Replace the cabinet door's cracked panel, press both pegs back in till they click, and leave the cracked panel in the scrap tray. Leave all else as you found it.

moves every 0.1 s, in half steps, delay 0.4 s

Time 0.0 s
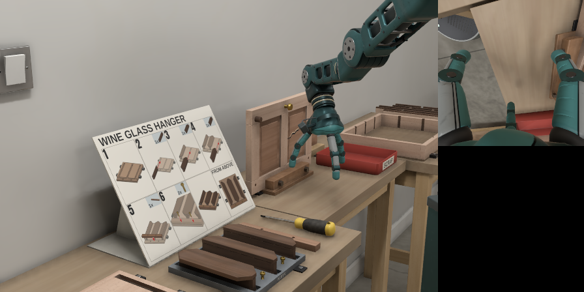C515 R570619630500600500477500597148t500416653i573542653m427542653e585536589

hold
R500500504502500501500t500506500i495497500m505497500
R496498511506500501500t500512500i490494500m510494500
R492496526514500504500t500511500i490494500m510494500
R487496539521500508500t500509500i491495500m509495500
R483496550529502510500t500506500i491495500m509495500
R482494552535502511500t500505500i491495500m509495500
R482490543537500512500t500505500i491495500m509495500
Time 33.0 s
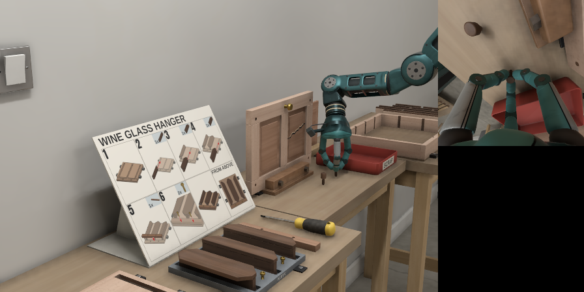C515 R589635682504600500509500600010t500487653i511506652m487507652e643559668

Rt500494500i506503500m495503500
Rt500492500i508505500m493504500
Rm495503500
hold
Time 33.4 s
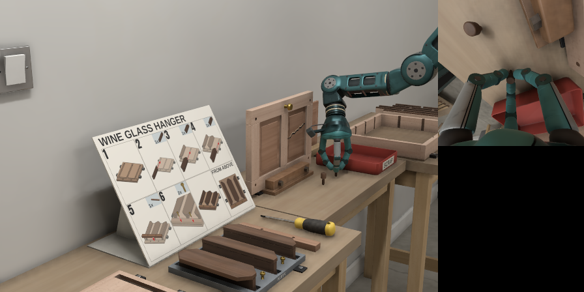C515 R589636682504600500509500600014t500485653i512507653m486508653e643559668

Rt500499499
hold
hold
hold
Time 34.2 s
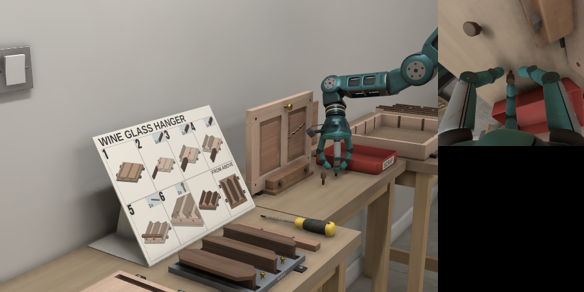C515 R589636682504600500509500600031t500476652i521512653m479512653e643559668

R497446494501508503500t500493500
R492436486503516506500
R486430480505524512500
R482424476504530514500
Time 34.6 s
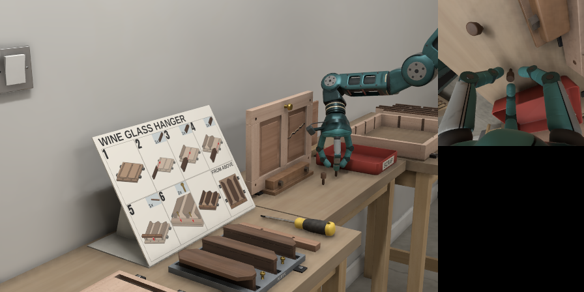C515 R589633682504600500509500600032t500476652i521512653m479512653e644560668

R481418473505534515500
R479414472505534515500
R479416472505534515500
R477418475505534512500
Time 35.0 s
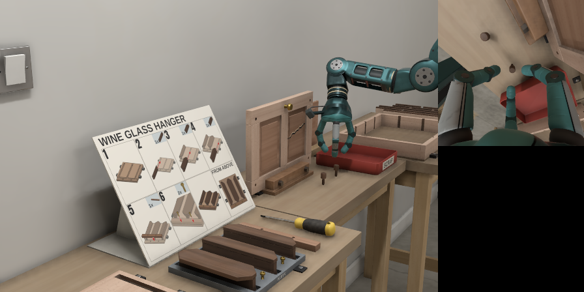C515 R587620680498600501520499598045t500469652i527515653m473515653e649564664

R474424478503534511500
R463432483499534506500
R456442488495536501500
R451450493492536498500
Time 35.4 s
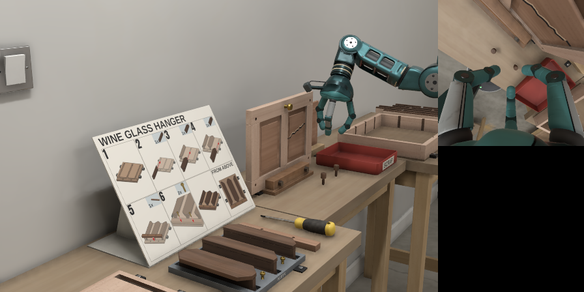C515 R582602674488599507544499590046t500469652i527516653m473516653e653566659

R448454493491536495500
R447456495491534495500
R449458496492532498500
R455464497493530496500
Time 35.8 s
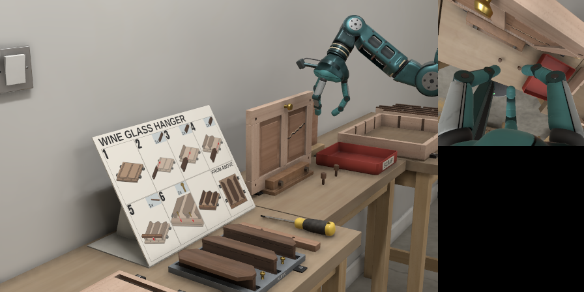C515 R575587670486598510566502575046t500469652i527516653m473516653e648564658

R459470499493526496500
R460484509493518496500
R458498517492510493500
R454510529492506491500
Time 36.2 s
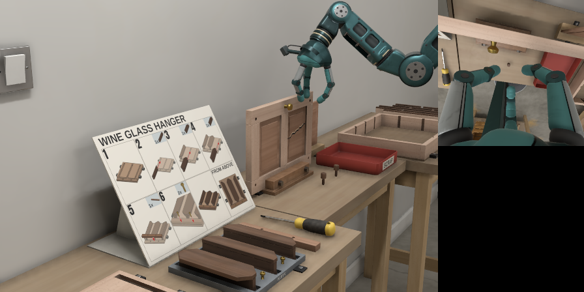C515 R564577669492599507583503556046t500469652i527516653m473516653e636557659

R453520533493502489500
R462526529493500492500
R473530519496500495500
R488534509
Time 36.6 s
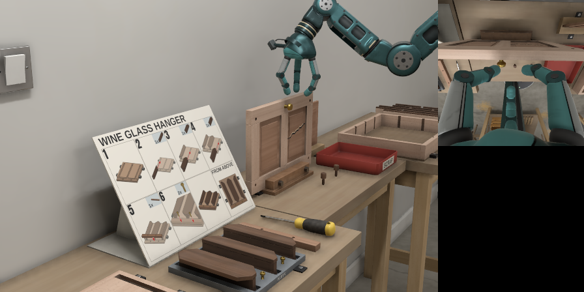C515 R555574670497600502590502543046t500469652i527516653m473516653e627550661

R496534502
R502528501
R500518500
R500510500
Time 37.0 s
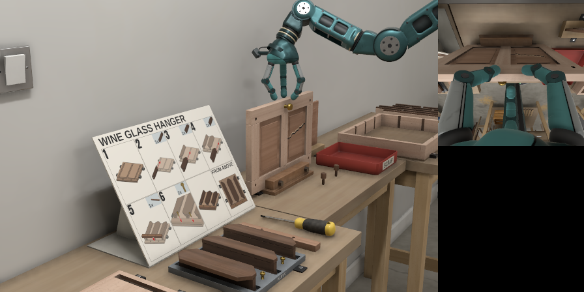C515 R547579676505600497591497542046t500469652i527516653m473516653e620541665

hold
hold
Rt500502500i497498500m504498499
Rt500505500i495497500m506497499
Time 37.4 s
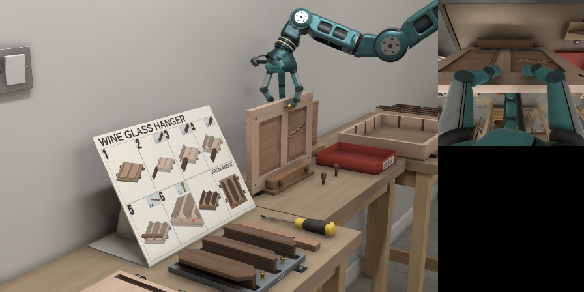C515 R546585676504600497591497542046t500469652i527516653m473516653e621542665

hold
Rt500505500i495497500m501500500
Rt500505500i495497500m499500500
Ri495497500
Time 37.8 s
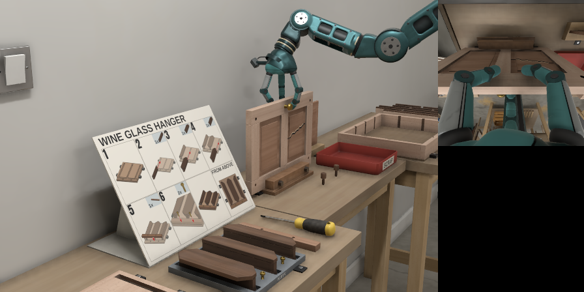C515 R546585676504600497591497542043t500470652i526515653m474515653e621542665

Rt500505500i495497500
Rt500505500i495497500
Ri495497500
Rt500505500i495497500
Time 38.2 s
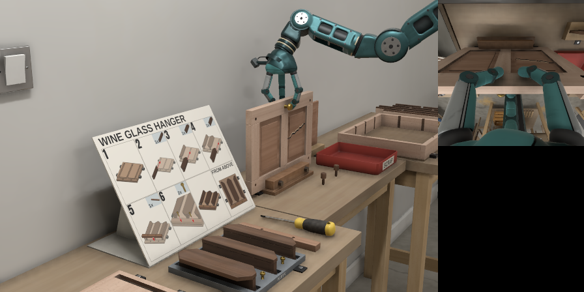C515 R546585676504600497591497542033t500477652i520511653m475514653e621542665

Rt500504500i495497499
Rt500504500i495497499
Rt500505500i495497500
hold
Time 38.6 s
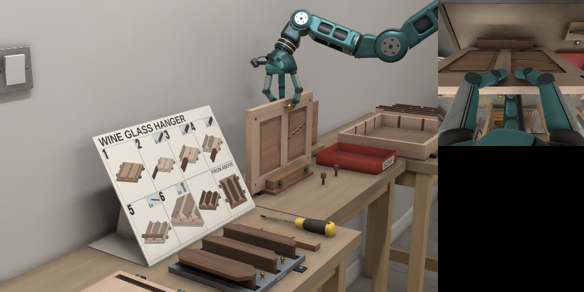C515 R546585676504600497591497542026t500482652i514508653m475514653e621542665

Rt500505500i495497500
Rt500505500i494497499
Rt500506497i490494494m510494496
Rt500520487i473484477m530483483
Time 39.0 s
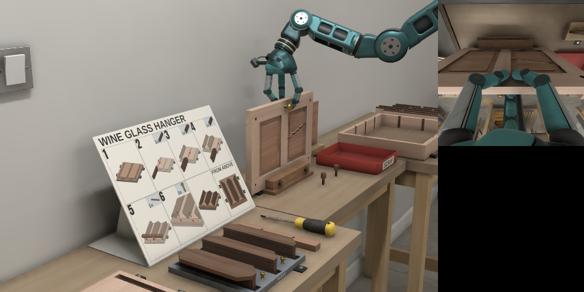C515 R546585676504600497591497542019t500487652i510506653m475515653e621542665

Rt500531475i461478457m544475466
Rt500527479i465480464m540477471
Rt500523483i468482469m535480476
Rt500522484
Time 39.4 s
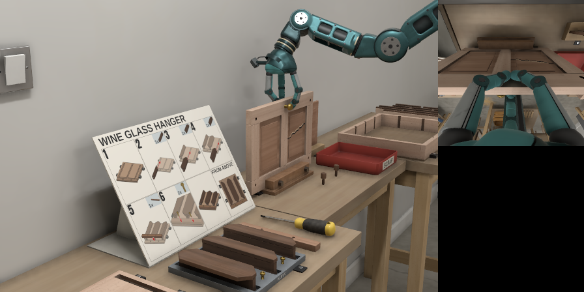C515 R546585676504600497591497542013t500492652i506504653m475514652e621542665

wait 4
R501496498
R502496497
hold
Rt500524482i466481466m537479474
R502498497498500499500t500527479i463479461m541476469
Rt500531473i459477451m545474461
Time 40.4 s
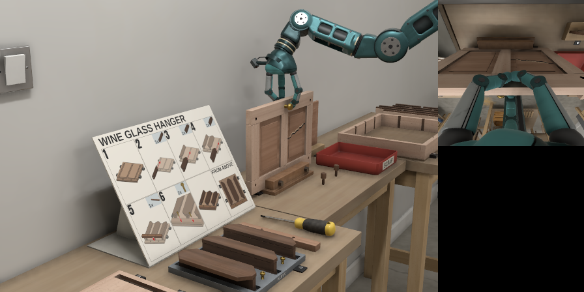C515 R546586676504600497591497542010t500494650i505503652m476514652e621542665

R501498498497500501500
R501496498496500502500
R501494498496500502500
R501492498t500528478i462478458m542476467
R501490498t500530474i460477451m545474461
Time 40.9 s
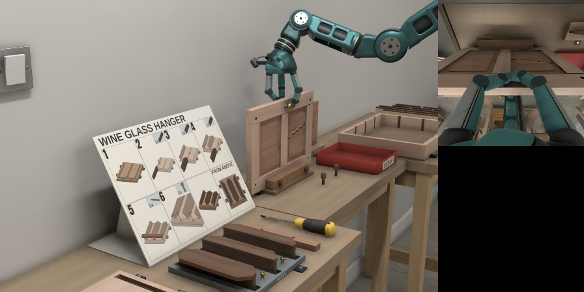C515 R546585676504600497591497542009t500495650i505503652m476514652e621542665

R502488497
R502488497
R502490497
R502488497
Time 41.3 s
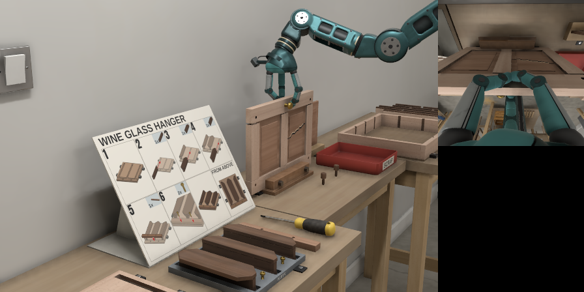C515 R546585676503600495591499542009t500495649i505503652m476514652e621542666

R502488497
R502488497
R502488497
R502486497
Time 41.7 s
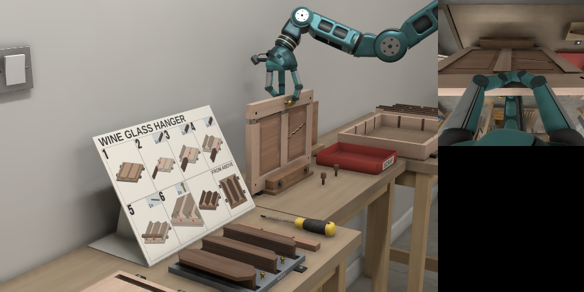C515 R546583676503600495591499542009t500495649i505503652m476514652e621542666

R502486497
R502488497
R500488496
hold
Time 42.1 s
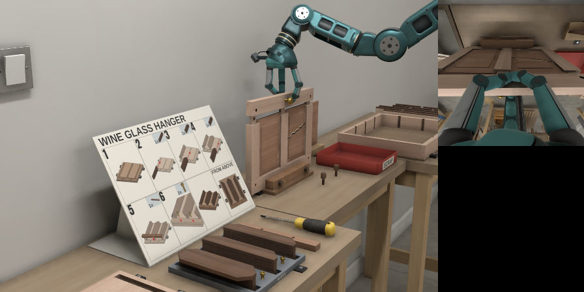C515 R546581676503600495591499542009t500495649i505503652m476514652e621541666

hold
hold
hold
R501494498501500498500
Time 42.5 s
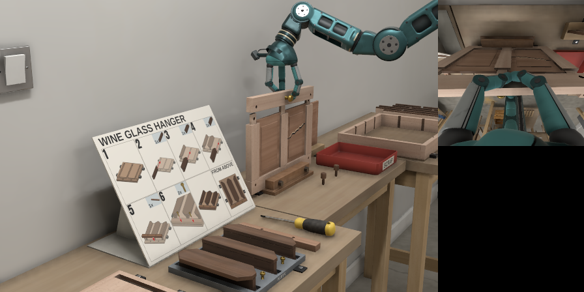C515 R546580677503600495591499542009t500495649i505503652m476514652e621541666

R501488498
R502480501503500499500
R503476502
R503478502
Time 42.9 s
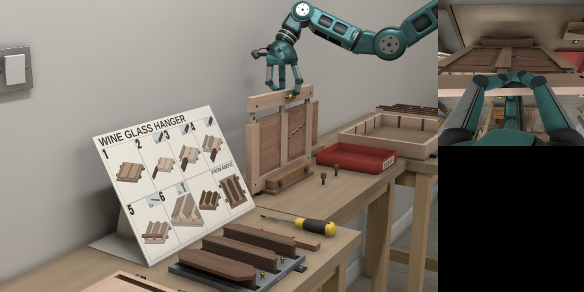C515 R546579676503600495591499542009t500495649i505503651m476514652e620541666

R503482502t500528477i461478455m544475464
R501488503t500524482i465480464m539478472
Rt500526480i463479461m541477469
R500498500t500529477i461477455m544475464
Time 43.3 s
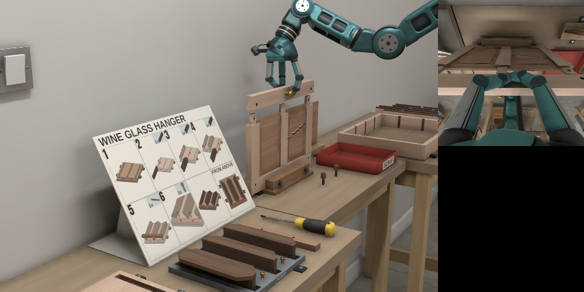C515 R547576676504600497590498543009t500495649i505503651m476514652e620540666

Rt500530475i460477452m545474461
R501496498
R504490498
R506484497
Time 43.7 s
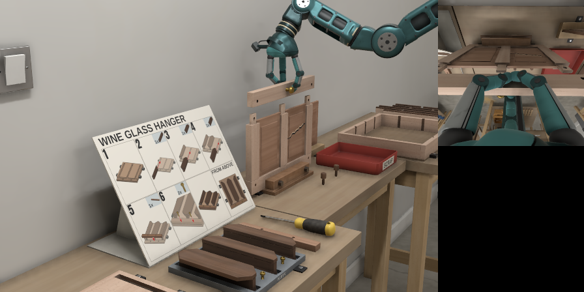C515 R547574677504600497590498543009t500495649i505503652m476514652e619539667

R519484488
R535490476
R551496463501500498500
R561502454
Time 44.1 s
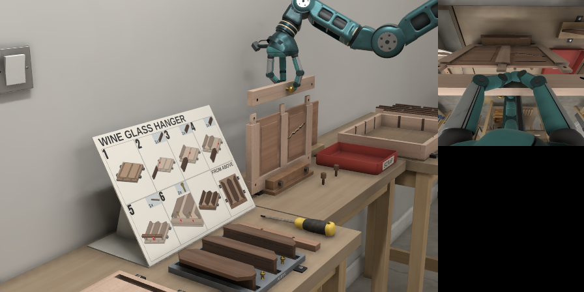C515 R547573677504600497590498543009t500495649i505503651m476514652e619539666

R561518454
R555536460
R547560467
R541580468
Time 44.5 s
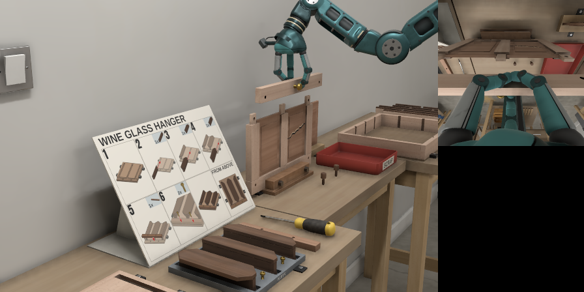C515 R554571672504600497590498543009t500495649i505503651m476514652e623544664

R540592467
R541596466
R541598466
R539598469
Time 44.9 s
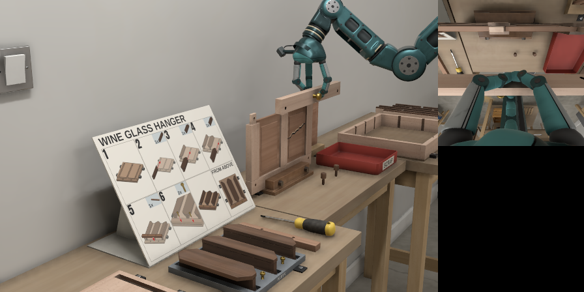C515 R566578663504600497590497543009t500495649i505503651m476514652e633555658

R535602476
R528602479
R521598484
R516588488
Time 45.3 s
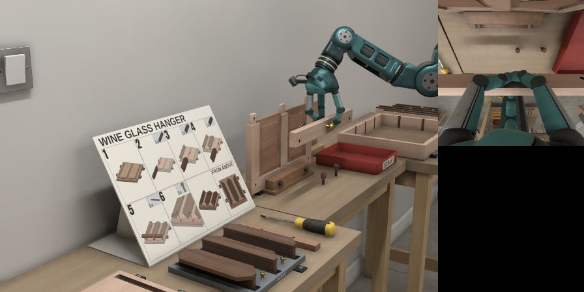C515 R574599656505600497590497543009t500495649i505503651m476514652e648565652

R514574492
R511560493
R506544494
R501532498
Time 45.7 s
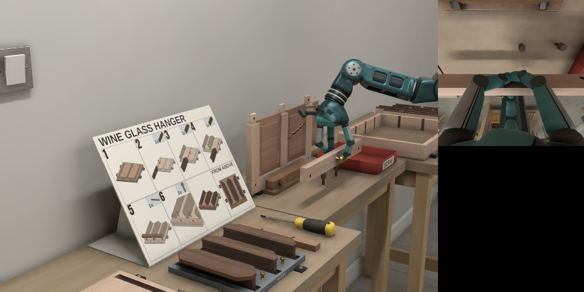C515 R581621652505600497590497543009t500495649i505503651m476514652e658569649

R499522502
R500516500
R500508500
hold
